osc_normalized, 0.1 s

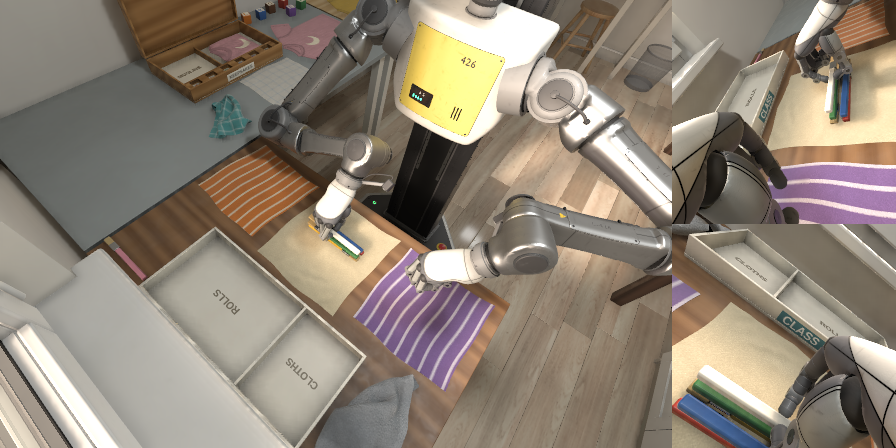R 499 -21 38, 0 0 -100, 100 -2 0, 1, tips 18 38 122, 19 63 124, 7 48 70, -11 46 61. L 497 241 113, 0 0 -100, -58 82 0, 9, tips 17 -32 123, 18 -69 124, 7 -47 80, -11 -44 71. Base. Camera 881 251 774, -46 -32 -83, -64 77 6

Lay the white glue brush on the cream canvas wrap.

[-0.001, -0.002, -0.011, 0.000, 0.000, 0.000, 0.99, 0.000, 0.000, 0.000, 0.000, 0.000, 0.000, 0.000, 0.000, 0.000, 0.000, 0.000, 0.000, 0.000, 0.000, 0.000, 0.000, 0.000, 0.000, 0.82, 0.000, 0.000, 0.000, 0.000, 0.000, 0.000, 0.000, 0.000, 0.000, 0.000, 0.000, 0.000, 0.000, 0.000, 0.000]
